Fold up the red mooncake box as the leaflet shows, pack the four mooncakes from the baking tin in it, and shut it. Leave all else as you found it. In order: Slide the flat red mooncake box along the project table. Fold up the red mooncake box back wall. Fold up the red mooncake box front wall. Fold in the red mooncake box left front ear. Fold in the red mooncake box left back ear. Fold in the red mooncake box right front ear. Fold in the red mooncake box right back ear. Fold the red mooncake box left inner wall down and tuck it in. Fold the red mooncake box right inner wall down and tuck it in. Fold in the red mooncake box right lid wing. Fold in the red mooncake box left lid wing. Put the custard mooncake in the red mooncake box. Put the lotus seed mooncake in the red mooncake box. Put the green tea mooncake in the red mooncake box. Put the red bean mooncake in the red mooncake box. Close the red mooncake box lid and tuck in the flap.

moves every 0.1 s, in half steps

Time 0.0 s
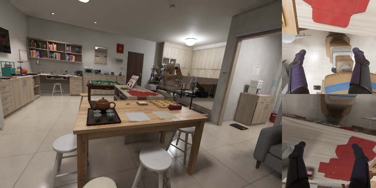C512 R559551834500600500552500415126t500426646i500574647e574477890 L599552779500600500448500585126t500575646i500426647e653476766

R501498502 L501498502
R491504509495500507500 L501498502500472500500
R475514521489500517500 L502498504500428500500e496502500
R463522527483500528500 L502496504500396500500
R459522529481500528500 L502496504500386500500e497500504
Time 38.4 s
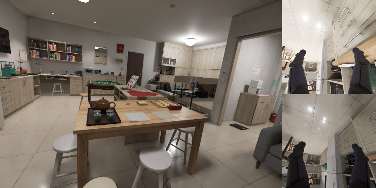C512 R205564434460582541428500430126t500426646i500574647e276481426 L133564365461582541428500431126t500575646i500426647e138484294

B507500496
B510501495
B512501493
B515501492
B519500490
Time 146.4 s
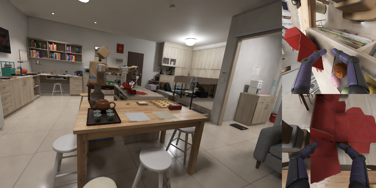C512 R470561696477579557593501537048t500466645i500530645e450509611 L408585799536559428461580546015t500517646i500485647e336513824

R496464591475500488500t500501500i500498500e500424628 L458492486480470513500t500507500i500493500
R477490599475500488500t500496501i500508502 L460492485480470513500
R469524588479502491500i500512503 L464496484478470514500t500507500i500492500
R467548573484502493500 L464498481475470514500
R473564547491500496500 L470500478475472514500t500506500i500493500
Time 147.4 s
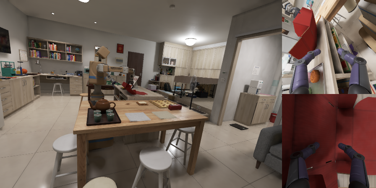C512 R461582723484591539593500537052t500465646i500534647e447509647 L393588789560540430433572483048t500533646i500468647e308518823

R486532496 L483520468470476512500
R486526492 L483520468470476512500t500504500i500495500
R484522491 L483520466470476512500
R482520492 L483520466470476512500t500504500i500495500
R484522493e502506495 L483520466470476512500t500503500i500497500
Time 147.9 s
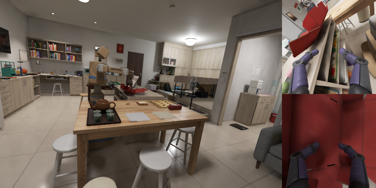C512 R457589722484590540593500537052t500465646i500534647e448515644 L389594781570529435432555451059t500538646i500462647e307522822

R486522492e501508497 L484520468472476511500t500505500i500496500e513526499
R489522492 L484520468472476511500
R489522492 L485518469474478510500t500502500
R492522493 L487512477482486508500
R494520497
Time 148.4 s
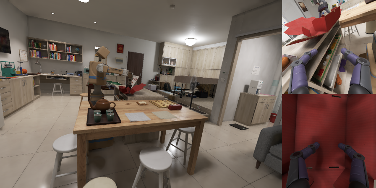C512 R455595720484590540593500537052t500465646i500534647e448518643 L386598774578523442438536430065t500541646i500460647e309529821

R495520496
R496520497
R504512498
R507506501
R510510501i500502501
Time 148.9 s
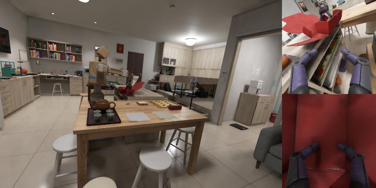C512 R455598721484590540593500537051t500463646i500530645e448520643 L386598774578523442438536430066t500541646i500460647e309529821

R510512501i500504501
R507512501t500504501i500506502
Ri500508502
R504512498t500507501i500510503
Rt500508500i500512502
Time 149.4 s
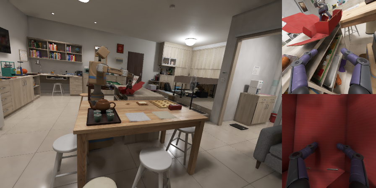C512 R456598721483590540593501537051t500461647i500528645e447520645 L386598774578523442438536430066t500541646i500460647e309529821

Rt500509500i500513503 L504496500
Rt500510500i500514503 L526496506
Ri500515503 L551494513
R504514498498502496500t500508499i500514502 L564492517
Ri500513502 L565488514502500499500
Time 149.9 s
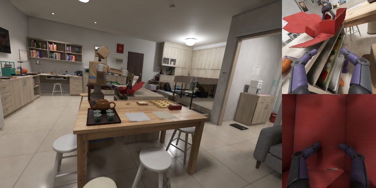C512 R457598722484590540593500537049t500469646i500534646e447520645 L397598777578523442438536431066t500541646i500460647e313531822

Rt500503499i500512502 L552476503510506492500
Rt500502500 L540462494520512487500
Rt500501500 L532452487527514483500
R500514496t500501500 L529448482529516482500
Rt500499500 L529450477529518482500
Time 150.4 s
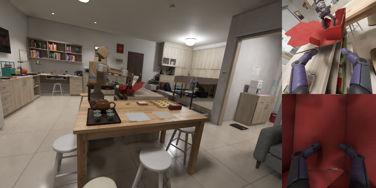C512 R457598721485590540593500537049t500469646i500534646e447520645 L407587775574524438437557447065t500541646i500460647e316527823

L530456476527520483500i500499500
Rt500498500 L534462474528522485500
L536466471529522486500
Rt500497501 L536470471530524488500e540478506
L535476472529524491500
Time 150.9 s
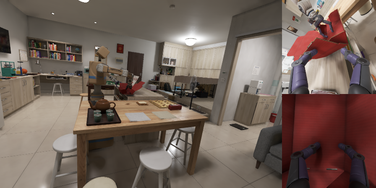C512 R457598722485590540593499536049t500468645i500533646e447520645 L415579768565532431438575476065t500541646i500460647e323523824

Rt500497501i500513502 L533482473528524493500i500498500
Rt500496501 L533486473531524494500
L532486475531522494500
Rt500495501 L532488475531524494500
Ri500514502 L530492479529524495500
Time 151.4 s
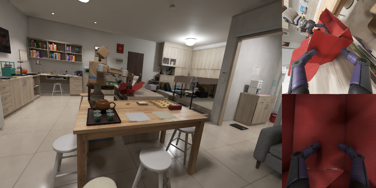C512 R457598722485590540593499537049t500468645i500533646e447520645 L423577762552547429442580511066t500541646i500459647e335517824

Rt500494501 L528496480529526495500
L525500484527526494500
L524500485527526494500
Rt500493502i500515503 L523500483527526494500
Ri500515502 L522502481528526496500e561464473
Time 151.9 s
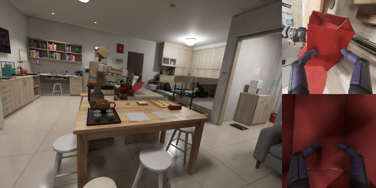C512 R457598722485590540593499537049t500467646i500533647e447520645 L430578759538562431453577543067t500541646i500458646e350511820

Rt500493502 L520504482529526498500
Ri500515502 L520504482530524500500
Rt500492501 L519506480530524501500
L519506480533522502500i500501500
Rt500492501i500515501 L516508480534520504500
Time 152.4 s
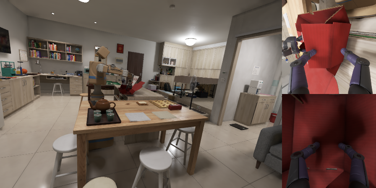C512 R457598722485590540593499537052t500466646i500534647e447520645 L434580755524579443465562571069t500541646i500456646e366502811

Rt500492501 L514508481532516505500i500503500
L508506486521510505500
Li500503501
L498500496503500501500i500503501
hold
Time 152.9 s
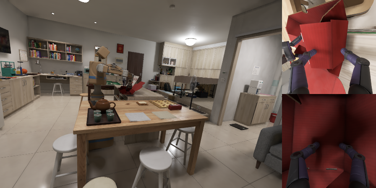C512 R457598722485590540593499537054t500465646i500536647e447520645 L436581753519586452469552580068t500541646i500457647e373497804

Ri500512501 Li500504500
L497498499i500504500
Ri500511501 L492492511498500501500
L488484525497500499500i500504500
L485478531495500498500i500504500
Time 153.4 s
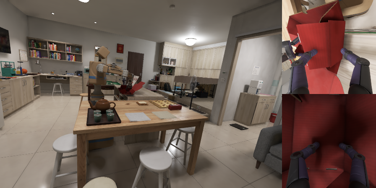C512 R457598722485590540593499537054t500465646i500536647e447520645 L435580756519585451469553579065t500541646i500459647e371496806

Ri500510501 L483478532495500498500
L483482535494500497500
L484486534494500497500i500499500
Ri500509501 L485488536494500497500
L485490536495500498500i500498500e478498514
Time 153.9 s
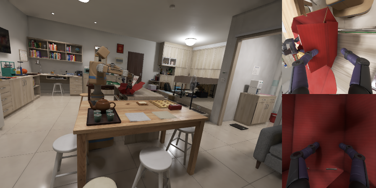C512 R457598722485590540593500537054t500465646i500536647e447520645 L431575766522581446471558576063t500541646i500462647e363496812

L484496536492500498500i500497500e476500515
Ri500508501 L484502536492500498500e476510518
Rt500494500 L483506535492500498500e477516517
Rt500501500i500498500 L484506536492500498500
Rt500506499i500491499 L485508536492500498500
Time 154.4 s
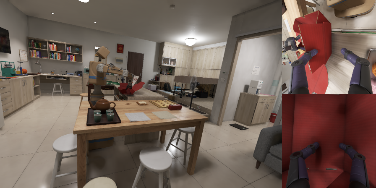C512 R457598722485590540593499537054t500465646i500536646e447520645 L427577776524576440472565571065t500541646i500460647e356498817

Rt500509499i500486498 L484514534491500496500
Rt500510499i500485498 L483516532493500495500
Ri500487498 L485516531494500497500
Rt500505500i500496500 L492510518
Rt500502500i500503501
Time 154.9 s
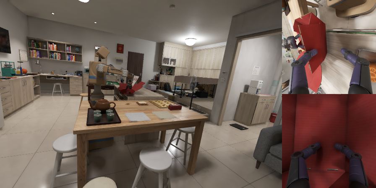C512 R456599721483590539593501537037t500469645i500522644e447520645 L424580783525572435474569567065t500541646i500460647e353503819

Rt500501500i500506501
Rt500500501i500508502
Rt500499501
Ri500508502
Rt500499501i500508502
Ri500508502 L500496496
Rt500499501i500508502
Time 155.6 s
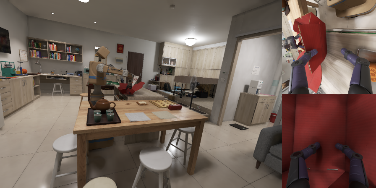C512 R457599722483590539593501537041t500468645i500525645e447520646 L424580783525572436474569567065t500541646i500460647e353503819

hold
hold
Rt500499501 L495470507
L492444511504498500500
L495436498518496499500
L497442479531496499500
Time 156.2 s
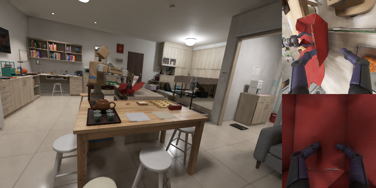C512 R457599722484590539593501537042t500467645i500526645e447520645 L423572785527575440473566570065t500541646i500460647e349497819

Ri500507502 L500448470537494498500
L500450468537494498500
L502456462538494499500
L505460451540494498500t500501500i500499500
L512472427537494500500
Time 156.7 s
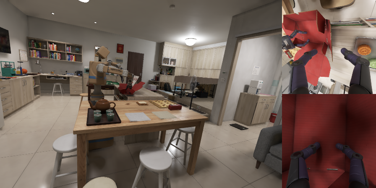C512 R457599721484590539593501537042t500467645i500526645e447520646 L424561778531589467470542586065t500541646i500460647e351483814

L520480404533496502500
L524490391531496503500i500499500
L526496385530496504500t500501500i500498500
L527514387527496503500
L528538398524496503500t500502500i500497500
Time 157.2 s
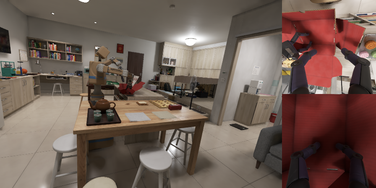C512 R457599721484590539593501537042t500467645i500526645e447520646 L430560751529596498465512593068t500543646i500458647e374472788

L527568421520498503500t500502500i500498500e579528383
L525590445515498503500
L520596471508500502500
L519594485503500501500
L518592495501500502500
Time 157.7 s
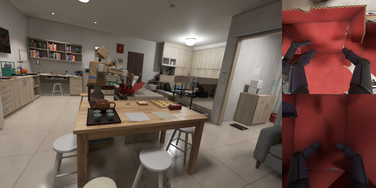C512 R457599721484590540593501537042t500467645i500526645e447520646 L437582738526596510464500593072t500544646i500456647e390485766

L515586498
L509566500
L503546501
L500534500e507540508
R500510496 L498530501e506542511
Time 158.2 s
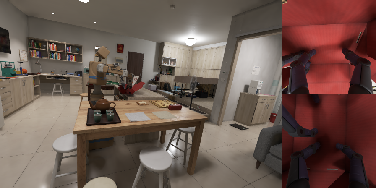C512 R457599721484590540593501537042t500467645i500526645e447520646 L439598737526596510464500593072t500544646i500456647e395498764

R497494495 L498516501
R496474493t500498500
R497444486505500502500t500498500i500505501 L496514502
R497424474511500503500t500496500i500505500 Li500498502
R497410461515500506500t500495500i500506500
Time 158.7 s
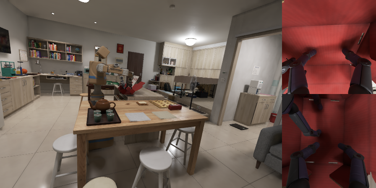C512 R456591719484590542593500536051t500466646i500533647e449516638 L439599737526596510464500593071t500545646i500457645e395500765

R499408453518500508500t500495500i500506500
R506426440521500509500t500487500i500513500e508484399 Lt500500501
R511452430522500511500t500495500i500506500 Li500497502
R516476430522498511500t500486500i500515500
R520490432521498509500t500495500i500506500
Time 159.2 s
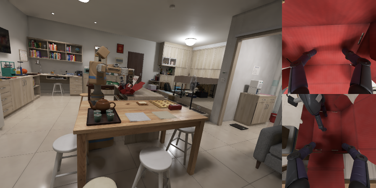C512 R458573703478578558593500536075t500453646i500545647e451514613 L439599737527596510464500593071t500545646i500457646e395500766

R522500436521500509500t500484500i500516500 Li500496502
R518504442521500509500t500491500i500505499
R513520457518500508500t500485500i500515500
R504536475516500505500t500493500i500504499 Li500495502
R497554495515500503500t500489500i500514500
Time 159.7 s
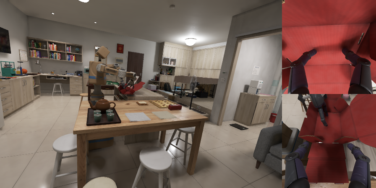C512 R462577690473566570593500536112t500434646i500562647e446521598 L439598737527596510464500593071t500545646i500457646e395500766

R493566508513500502500t500497500i500503500
R489572517513500502500t500493499i500514498 Li500494502
R489568517512500500500t500482492i500521490
R492542511507500501500t500471482i500534482 L497516504501500502500
hold
